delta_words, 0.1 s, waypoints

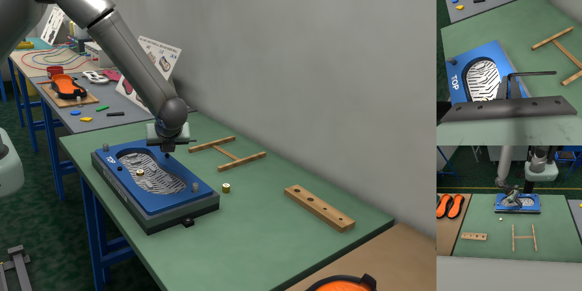R -134 442 937, -17 71 68, 97 1 23, 5. Base. Camera 538, 2 42 91, 100 -4 0

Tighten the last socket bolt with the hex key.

R right 4 away 2 tipaway 0 close 5 B500501500
